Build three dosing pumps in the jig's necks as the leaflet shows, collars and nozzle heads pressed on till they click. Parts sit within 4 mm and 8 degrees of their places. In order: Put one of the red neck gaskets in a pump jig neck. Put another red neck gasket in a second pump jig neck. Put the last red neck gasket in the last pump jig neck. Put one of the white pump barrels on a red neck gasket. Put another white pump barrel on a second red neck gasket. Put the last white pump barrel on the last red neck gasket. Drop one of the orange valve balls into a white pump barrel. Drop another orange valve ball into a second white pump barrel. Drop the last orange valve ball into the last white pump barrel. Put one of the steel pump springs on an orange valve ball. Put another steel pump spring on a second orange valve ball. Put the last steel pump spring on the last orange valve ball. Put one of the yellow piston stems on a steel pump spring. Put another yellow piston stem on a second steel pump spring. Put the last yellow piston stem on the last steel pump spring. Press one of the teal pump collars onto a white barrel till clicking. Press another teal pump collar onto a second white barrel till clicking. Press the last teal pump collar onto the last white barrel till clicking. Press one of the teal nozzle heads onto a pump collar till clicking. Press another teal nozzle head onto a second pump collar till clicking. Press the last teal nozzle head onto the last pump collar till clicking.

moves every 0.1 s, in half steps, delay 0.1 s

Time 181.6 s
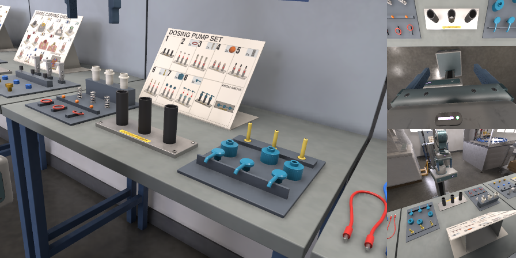C521 R444511425501600500586500449110e387427362

hold
B505500499
B516500496
B532500492
B546499488
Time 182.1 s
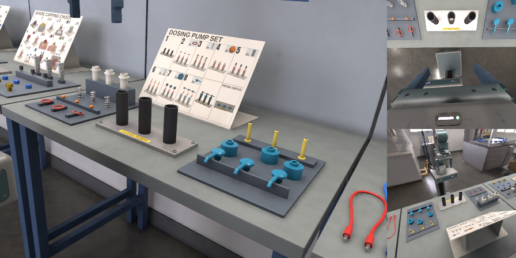C521 R446511427501600500586499449110e389427364

B556499485
B560499485
B558499487
B550499488
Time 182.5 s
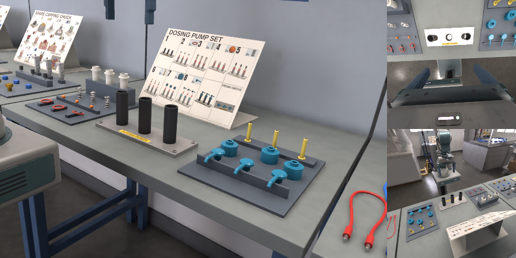C521 R463511447501600500583499445110e404427387

B538500491
B522500496
hold
hold
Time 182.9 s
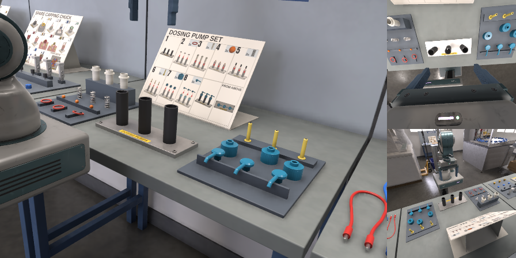C521 R471511455500600500582500443110e410427395

hold
hold
hold
hold
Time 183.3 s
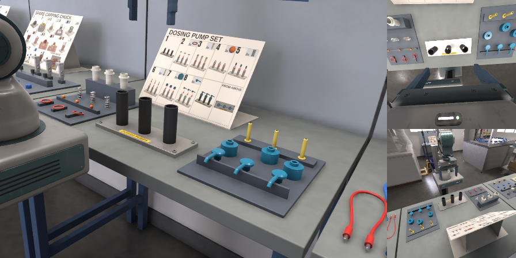C521 R471511454501600500582499443110e410427395

R482516509498500502460
R461534521495500503460
R440554533493500505460
R426564540493500507467
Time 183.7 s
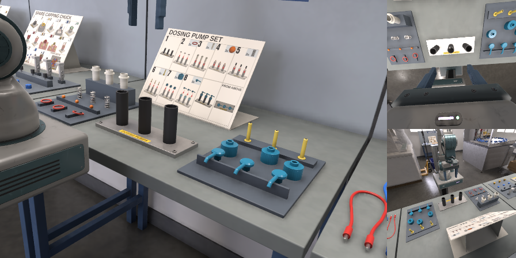C521 R466516456499600498582499443070e410427396

R420572543492500509500
R420572543493502507500
R422572543493502507500
R422574541493500507500
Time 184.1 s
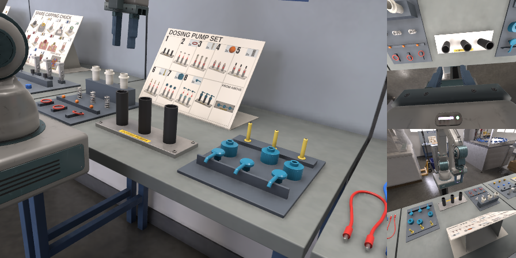C521 R449530465495600492582500443043e415427402

R424576542492500509500
R424576542492500509500
R424576542493500507500
R426578540493500507500
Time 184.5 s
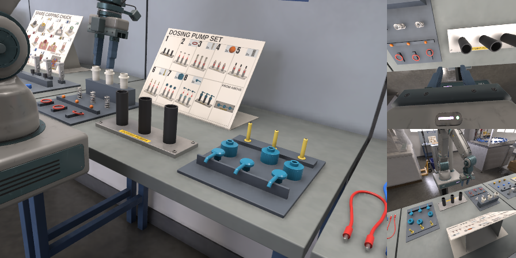C521 R434546474489598486582501443043e423431415

R427580538493500507500
R431584537493502507500
R436584534493502507500
R445582530493500507500
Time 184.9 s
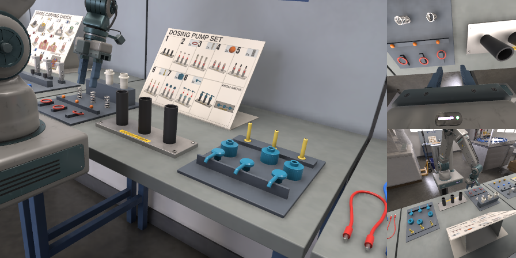C521 R419563482485597480582501442043e428438433

R465568519495500505500
R483552511
R495528503
hold
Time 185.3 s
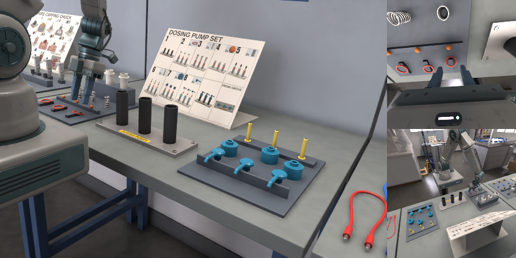C521 R412576485482596477581501442043e431448447

hold
R500498500500500502500
hold
hold
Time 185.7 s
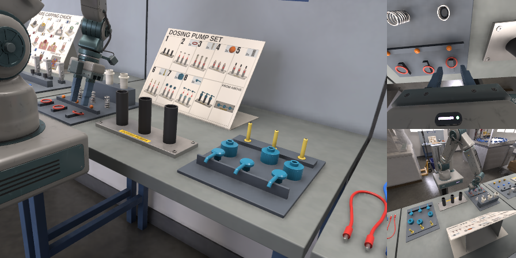C521 R412576485481595477581502442043e431449448

hold
R499514496
R497528495500500502500
R499536496
R500534498
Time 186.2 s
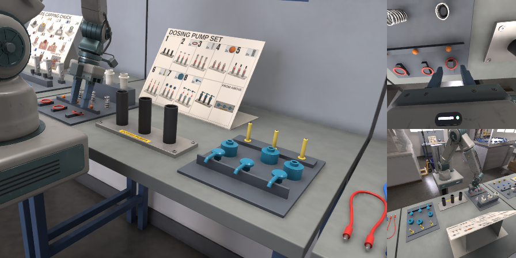C521 R412579485481595477581502442043e432450450

R500524498
R500512500
hold
hold
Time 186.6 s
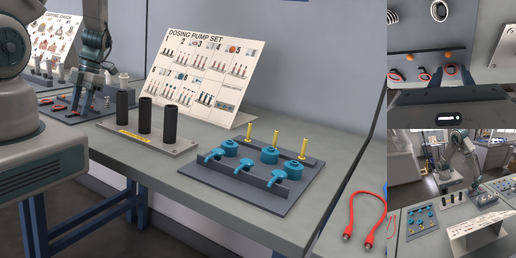C521 R412584485480595477581503442043e433453453

R500500500
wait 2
R500500500500500500497
R500500500500500500496
hold
R500500500500500500497
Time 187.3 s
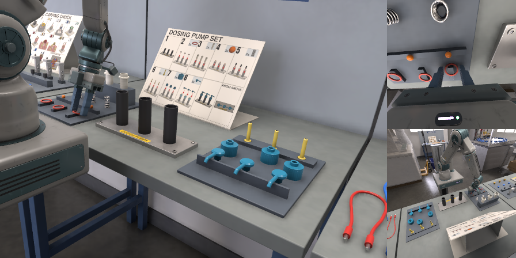C521 R412584485480595477581503442039e433453453

hold
R500500500500500500497
hold
hold
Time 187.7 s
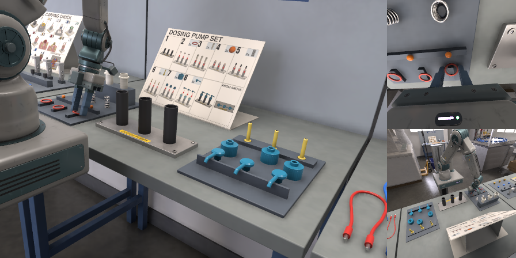C521 R412584485480595477581503442034e433453453

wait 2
R500474498
R503448496
R517420489505500497500
R535410481507500495500
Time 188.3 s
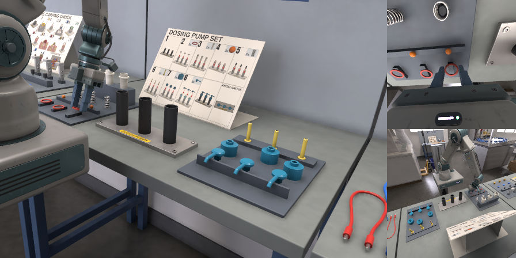C521 R412579485480595477581503442034e432450450

R557416469507500493500
R574430460507500493500
R585446454507500493500
R590456451507500493500
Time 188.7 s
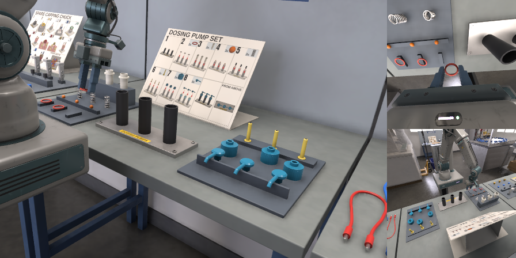C521 R423562479484597482582502442034e429438432

R594464450507500493500
R596470448506500493500
R599476447506500493500
R599480447508500491500
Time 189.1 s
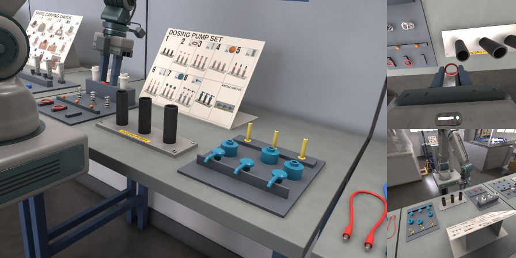C521 R442554469489599488582502442034e428433419

R599486447508500491500
R599490447508500491500
R599494447507500493500
R599498447507500493500
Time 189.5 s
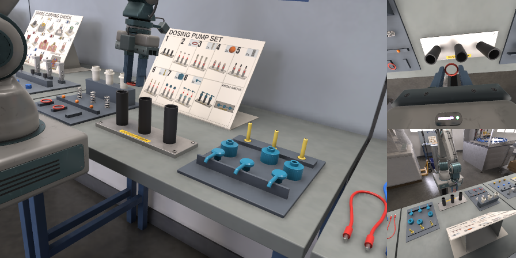C521 R462551458494600493582501442034e429431411

R596506448507500493500
R587514453506500493500
R562522466506500493500
R537526481
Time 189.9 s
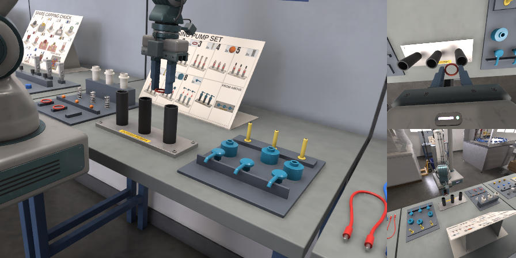C521 R483553446499600499582500442034e436432408

R514520493
hold
hold
hold
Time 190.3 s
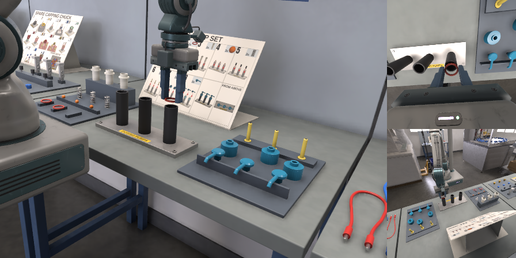C521 R486556444500600500582500442034e438433409

hold
hold
hold
R502512502e513504498
R503522505
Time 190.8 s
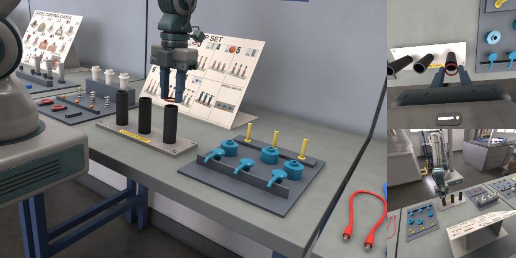C521 R486556445500600500582500442034e438433409

R504522503
R500512502
R498506500
hold
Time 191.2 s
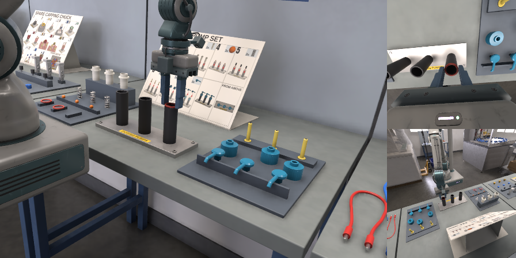C521 R486560445500600500582500442035e441434409

hold
R500500500500500500503
hold
hold
